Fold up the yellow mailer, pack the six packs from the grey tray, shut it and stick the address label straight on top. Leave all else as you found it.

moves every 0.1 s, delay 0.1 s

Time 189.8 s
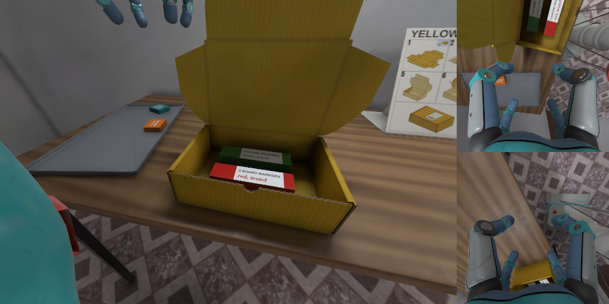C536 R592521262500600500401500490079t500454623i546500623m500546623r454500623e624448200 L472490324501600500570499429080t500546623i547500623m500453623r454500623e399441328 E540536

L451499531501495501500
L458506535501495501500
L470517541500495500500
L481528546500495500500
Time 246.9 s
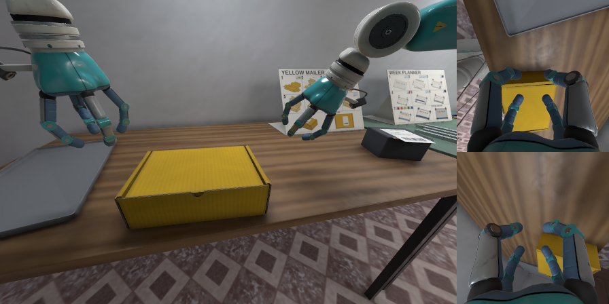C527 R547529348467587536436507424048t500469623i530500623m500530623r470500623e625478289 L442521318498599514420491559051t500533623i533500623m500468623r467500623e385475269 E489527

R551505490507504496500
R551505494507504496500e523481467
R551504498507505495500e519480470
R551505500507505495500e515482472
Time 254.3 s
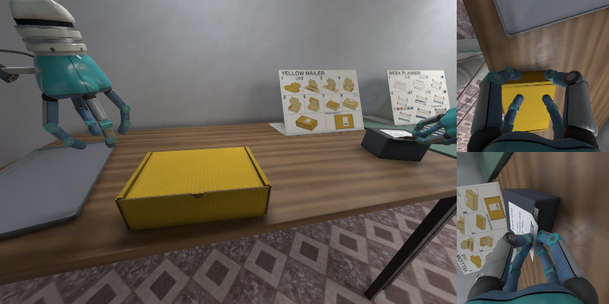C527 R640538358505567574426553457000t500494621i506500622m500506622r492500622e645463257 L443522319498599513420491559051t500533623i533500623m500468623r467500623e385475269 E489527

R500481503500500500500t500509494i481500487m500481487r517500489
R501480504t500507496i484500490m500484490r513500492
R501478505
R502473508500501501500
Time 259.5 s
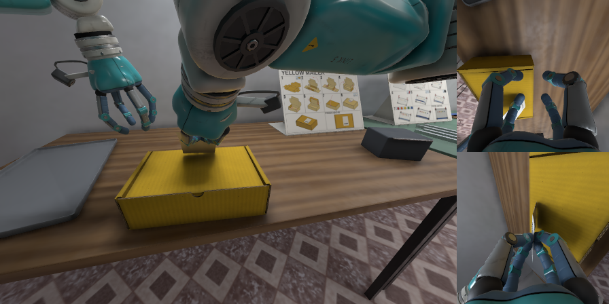C527 R488523320475566570439546435000t500494622i506500622m500506622r493500621e568488310 L450522337511598516420500560045t500530623i529500623m500471623r470500623e395477275 E489527

R503515490 L553509500493500507500
R502515490 L553510499494500507500
R501515490e497508497 L551510498494499506500
R501514491 L546511497494499505500
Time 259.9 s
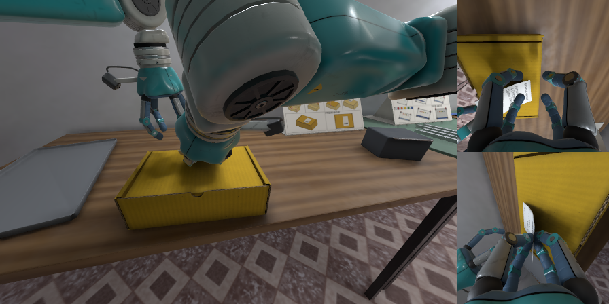C527 R488530316475566571439546435000t500494622i506500622m500506622r493500621e567493308 L470526337503600506420499560046t500530623i530500623m500471623r470500623e417477284 E489527

R501508495 L529514492497500503500
R500502498 L512515488
L502509492
L500502497
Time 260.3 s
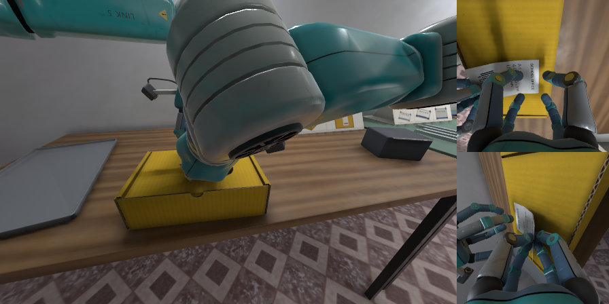C527 R489535314475566571439546435000t500494622i506500622m500506622r493500621e567495308 L484533334498600501420498560046t500530623i530500623m500471623r470500623e431479285 E489527

hold
hold
hold
L501503495
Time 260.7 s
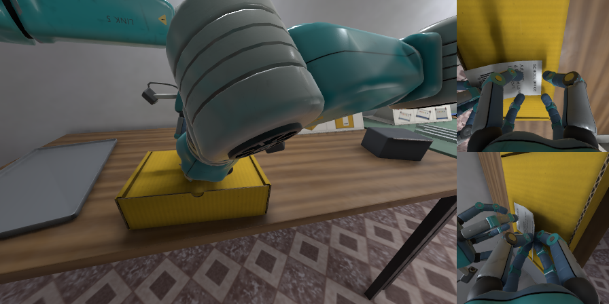C527 R489535314475566571439546435000t500494622i506500622m500506622r493500621e567495308 L484534334498600501420498560046t500530623i530500623m500471623r470500623e431479285 E489527

L501508492500499500500
L500510494
L500509497
L501510498
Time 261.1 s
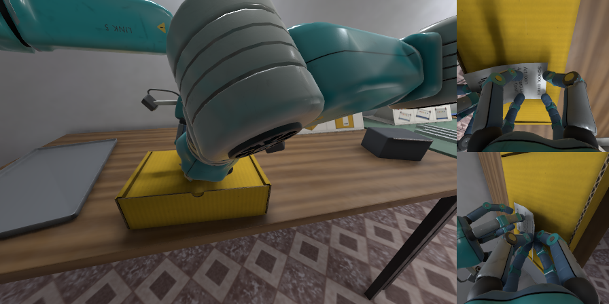C527 R489534314475566571439546435000t500494622i506500622m500506622r493500621e567495308 L484537332498600501419498559046t500530623i530500623m500471623r470500623e429481285 E489527

Rt500508495i483500489m500483489r515500490 L501510499m500499500
Rt500510494i481500487m500481487r517500488 L500510499
Rt500512492i479500485m500479484r519500486
Ri478500484m500478483r520500485 Lm500497502
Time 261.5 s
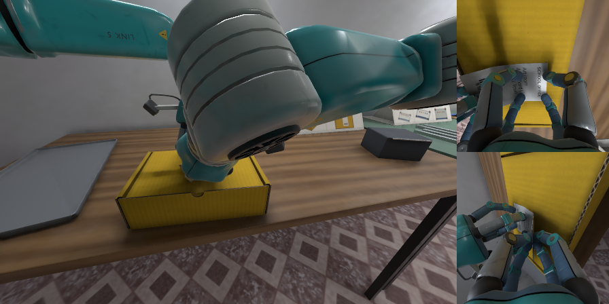C527 R489535314475566571439546435000t500494622i506500622m500506622r493500621e567495308 L484538332498600501419498559044t500530623i530500622m500472622r471500623e430482285 E489527

hold
R500499500 Lm500496502
Lr499500501
Lm500495502
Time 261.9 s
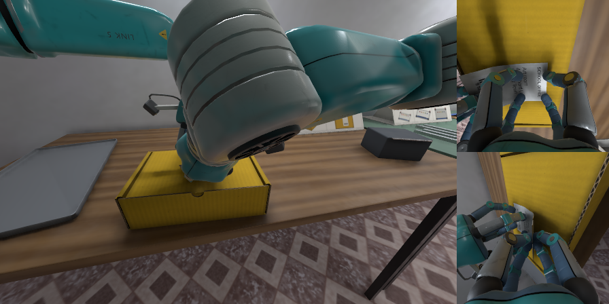C527 R489535314475566571439546435000t500494621i506500622m500506622r493500621e567495308 L484538332498600501419498559044t500530623i530500622m500472622r471500623e430482285 E489527

hold
Rt500510494i481500488m500481487r517500489 Li500500502m500494503
Rt500504498i492500496m500491496r508500496
Rt500499500i501500500m500501500r499500500 Lr498500501
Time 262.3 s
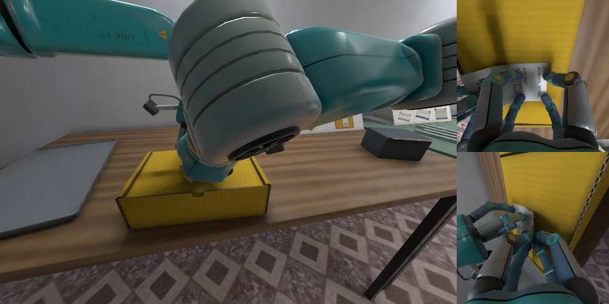C527 R489535314475566571439546435000t500494622i506500622m500506622r493500621e567495308 L484538332498600501419498559044t500530623i530500623m500472622r471500623e430482285 E489527

Rt500498500i502500500m500502500r498500500 Lm500493503
Rt500497499i503500499m500503499r497500499
Rt500496499i503500499m500504499r497500499 Lm500492502
Rt500490501i511500500m500511500r491500501
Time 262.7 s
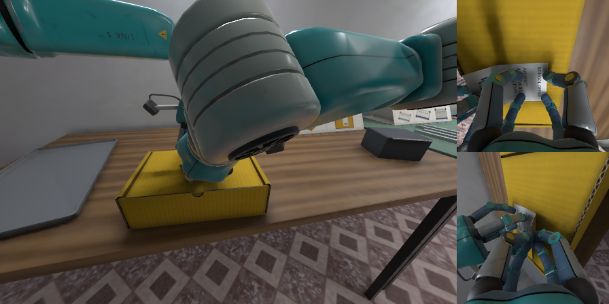C527 R489535314476566571439546436005t500491622i510500623m500509622r490500621e567495308 L484538332498600501419498559044t500530623i529500623m500472623r471500623e430482285 E489527

Ri512500500m500513500 Lm500491503r498500502
Ri511500501m500514501 Li501500501
Rt500497501i504500501m500513501r496500501 Lm500491503
Rm500512502 Lr497500502
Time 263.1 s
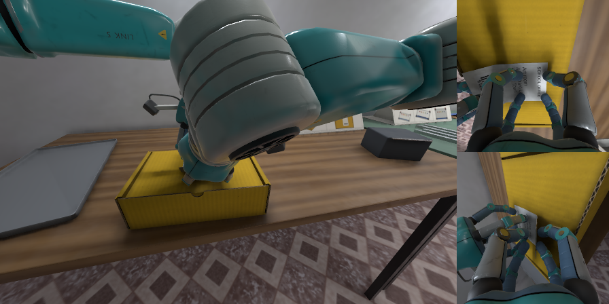C527 R489535315476566571439546436021t500482623i520500623m500516621r482500623e567495308 L484538332498600501420498559044t500530623i530500624m500472623r471500623e429482285 E489527

Lm500490502
Ri499500500m500510502 Lr496500502
Rm500509503
Rr499500500 Lr495500502
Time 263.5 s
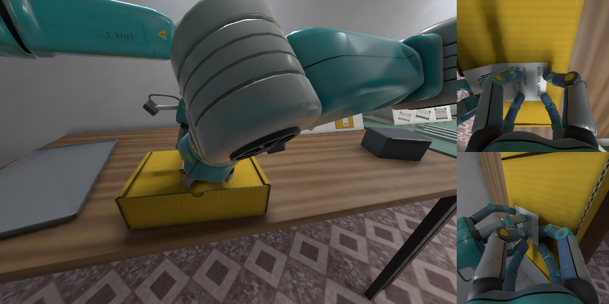C527 R489535315476566571439546436026t500481623i520500623m500520622r481500623e567495308 L484538332499600501420498559045t500530623i530500624m500471623r472500623e429482285 E489527

hold
R498499497m500507503
R501499492m500499501 Li499500500m500491502r494500502
R503498487m500494499
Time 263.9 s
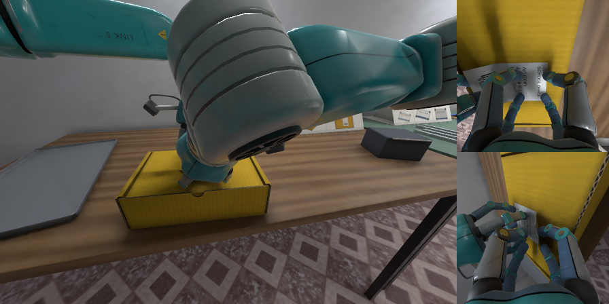C527 R489535313475566571439546436033t500481623i520500623m500527625r480500623e567495308 L484538332499600501419498559046t500530623i530500624m500470623r472500623e429482285 E489527

R502498485m500493498
R502499487 Lr494500502
R501500493 Lr493500502
hold
